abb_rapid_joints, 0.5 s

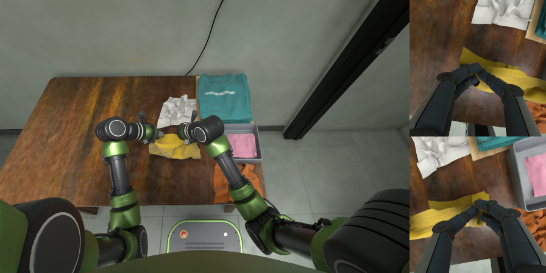R joints -33 4 115 20 -76 129, 489 57 167, 34 -1 -94, -16 -98 -5, 0, tips 0 -7 145, 12 5 147, -12 3 147. L joints 11 -4 124 44 -98 96, 489 215 166, 34 0 -94, 16 -99 6, 0, tips 0 9 146, 12 -4 147, -12 -4 147. Torso joints 621. Base. Head 0 60. Camera 99 1 859, 50 0 -87, 0 -100 0
T_ROB_R: MoveAbsJ [-33.2,4.0,114.9,19.6,-76.1,128.6], vmax, fine, tool0;
T_ROB_R: g_MoveTo 0.0;
T_ROB_R: Set_thumb [0.0,-7.2,145.4];
T_ROB_R: Set_index [11.5,5.0,146.6];
T_ROB_R: Set_middle [-11.5,3.4,147.1];
T_ROB_L: MoveAbsJ [11.2,-4.3,124.0,44.5,-97.7,96.1], vmax, fine, tool0;
T_ROB_L: g_MoveTo 0.0;
T_ROB_L: Set_thumb [0.0,8.6,146.0];
T_ROB_L: Set_index [11.5,-3.7,147.5];
T_ROB_L: Set_middle [-11.5,-4.4,146.8];
Set_torso [620.5];
Set_base [0.0,0.0,0.0];
Set_head [0.0,60.1];

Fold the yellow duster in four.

T_ROB_R: MoveAbsJ [-36.1,-3.0,114.5,20.2,-70.8,129.5], vmax, fine, tool0;
T_ROB_R: Set_thumb [0.0,5.3,139.5];
T_ROB_R: Set_index [11.5,-3.9,142.7];
T_ROB_R: Set_middle [-11.5,-7.4,141.7];
T_ROB_L: MoveAbsJ [12.7,-12.2,123.3,43.9,-95.7,90.4], vmax, fine, tool0;
T_ROB_L: Set_thumb [0.0,-4.1,140.1];
T_ROB_L: Set_index [11.5,5.5,143.3];
T_ROB_L: Set_middle [-11.5,4.4,142.9];
Set_base [0.0,-0.2,0.0];
Set_head [0.1,60.1];
